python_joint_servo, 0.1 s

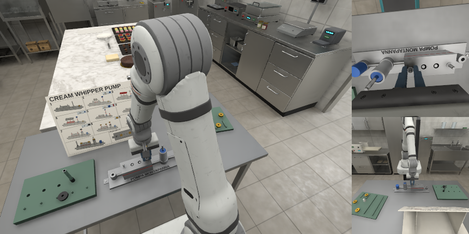R joints -12 20 131 0 29 12, 437 82 82, 0 0 -100, 0 100 0, 15. Torso joints 578. Base. Camera 1 119 715, 68 -27 -68, -37 -93 0
arm.servo_j([-0.214, 0.349, 2.288, 0.003, 0.499, 0.213])
arm.gripper.move(0.015)
torso.move(0.578)
base.move(0.000, 0.000, 0.000)

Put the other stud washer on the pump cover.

arm.servo_j([-0.214, 0.361, 2.290, 0.004, 0.486, 0.213])
arm.gripper.move(0.010)
